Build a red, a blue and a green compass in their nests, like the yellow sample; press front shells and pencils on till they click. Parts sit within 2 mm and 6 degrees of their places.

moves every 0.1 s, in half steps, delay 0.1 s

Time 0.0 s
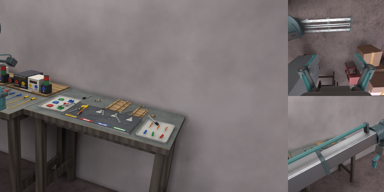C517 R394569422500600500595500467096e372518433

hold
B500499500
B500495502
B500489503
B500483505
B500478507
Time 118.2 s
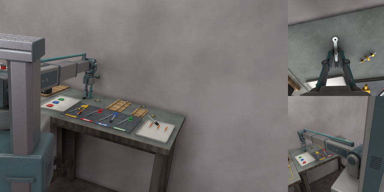C517 R421638667500600499589500455018e418579643

R500502500500500500490
hold
hold
hold
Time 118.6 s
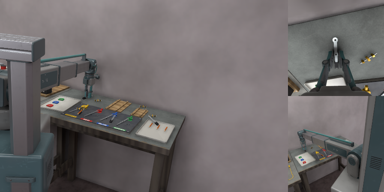C517 R421639667500600499589500455012e418580643

hold
hold
R500500500500500500497
hold
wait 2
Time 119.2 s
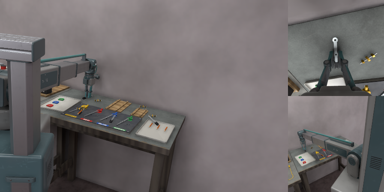C517 R421639667500600499589500455010e418580643

hold
R500492500
R502482499
R502462492500498500500
R507446480
R518442448500494500500
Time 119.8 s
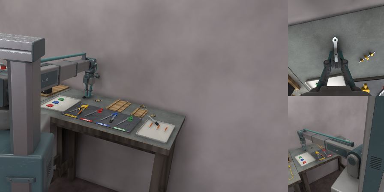C517 R421636667500600499589500455010e418577643

R533452416500490500500
R541470391500486500500
R547486381500486500500
R546498376500486500500
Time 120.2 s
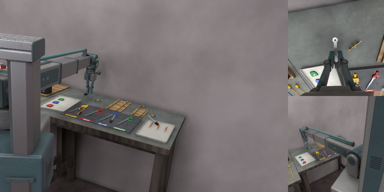C517 R426628655500600500592500460010e422570631

R546500376500486500500
R546500376500486500500
R546500376500486500500
R546500376499486498500
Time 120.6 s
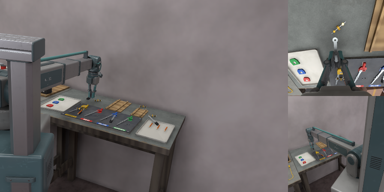C517 R434627634500600500595500468010e428569610

R546500376499486498500
R546500376499486498500
R547500378500486500500
R545500382500486500500
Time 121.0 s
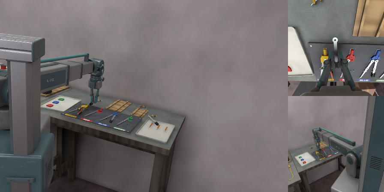C517 R442627613500600500597500476010e434569589

R543504390500486500500
R534512407500488500500
R527522427
R518526455499494498500
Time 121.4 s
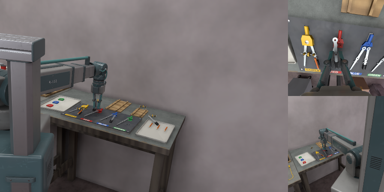C517 R449628594500600501599500484010e440570571

R509526476
R504520491
R501512497
hold
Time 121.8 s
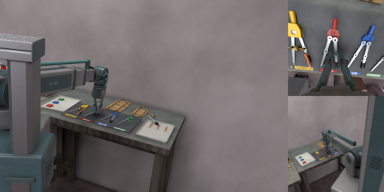C517 R451632588500600500599500486010e441573565

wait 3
R500500500
hold
hold
R500504500499502503500
R501506497
R501508497
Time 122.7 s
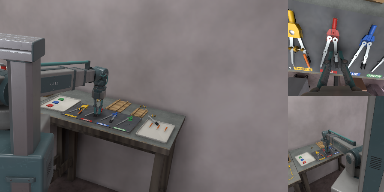C517 R451633588500600500599500486010e441574565

R499508498
R500508500
R500508500
R500508500
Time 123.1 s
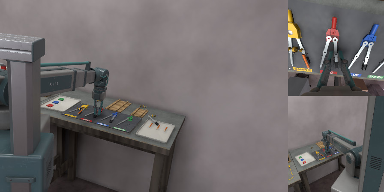C517 R451634588499600500599501486010e441575565

R500508500
hold
hold
R500502500500500500508
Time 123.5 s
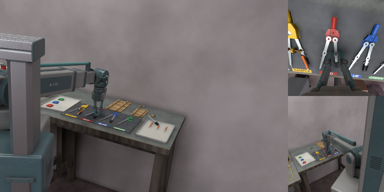C517 R451635588499600500599501486010e441576565

R500500500
hold
hold
hold
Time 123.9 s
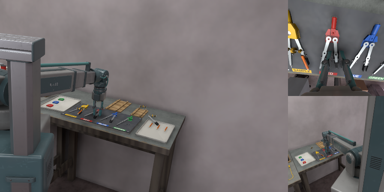C517 R451635588499600500599501486018e441576565

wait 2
R500492500
R499484503500502500500
R498472517500508500500
R495468535500518500507
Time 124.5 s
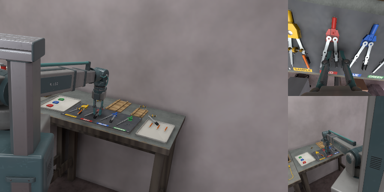C517 R451634588499600500599501485018e441575565

R491474561500530500500
R488484579500538500500
R487494589500544500500
R484498592500546500500
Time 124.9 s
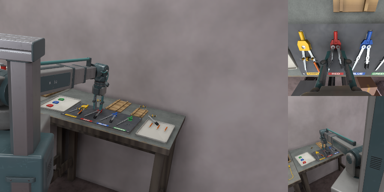C517 R450630598500600500595500468026e441571573

R484500592500546500500
R485500594500546500500
R485500594500546500500
R487500593500548500500
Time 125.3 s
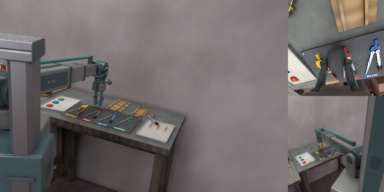C517 R447630614500600500583500444026e439571589

R486500591502548499500
R486500591502546499500
R485500594502546499500
R485500594500546500500
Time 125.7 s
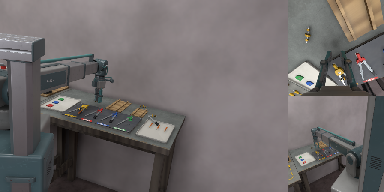C517 R445630630500600500564500423026e438571604

R486500591500546500500
R486500584500542500500
R487506574500536500500
R489512562501530502500
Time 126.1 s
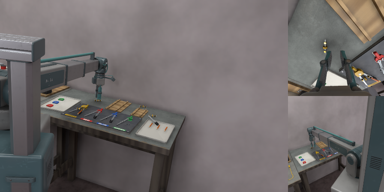C517 R442630645500600500542499409026e436572619

R495518542501522502500
R498520524
R499516510502506499500
R499512505
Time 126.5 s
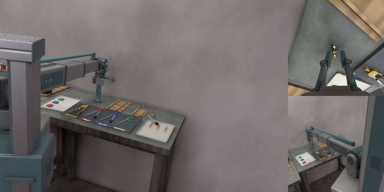C517 R441633652500600500530500405026e435574628

hold
hold
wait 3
R500506500
R499512503
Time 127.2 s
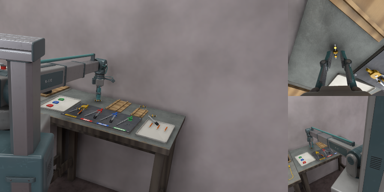C517 R441634653500600500530500405026e435575628

R499518503
R499520503
R500518500
R500514500
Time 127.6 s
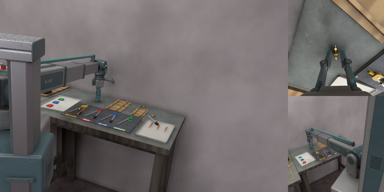C517 R441636653500600500530500405026e435577628

hold
hold
R500500500500500500486
hold
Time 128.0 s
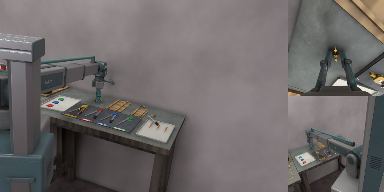C517 R441638653500600500530500405026e435579628

hold
hold
hold
hold
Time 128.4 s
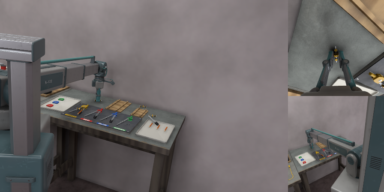C517 R441638653500600500530500405015e435579628

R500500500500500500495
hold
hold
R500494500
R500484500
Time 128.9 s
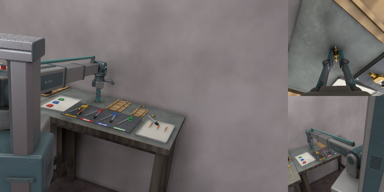C517 R441638653500600500530500405015e435579628

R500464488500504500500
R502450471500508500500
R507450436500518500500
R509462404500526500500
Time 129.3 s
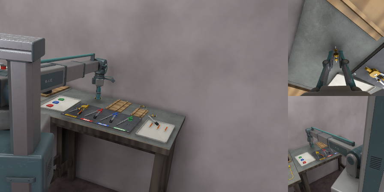C517 R441632650500600500527500404015e435575627

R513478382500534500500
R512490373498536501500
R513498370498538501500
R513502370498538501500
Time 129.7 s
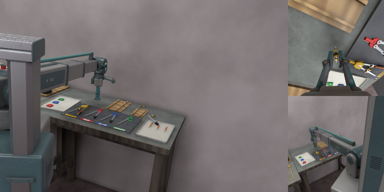C517 R443628631500600500508500400015e436570609

R513500370500538500500
R513500370500536500500
R513500375499534498500
R511502383499532498500
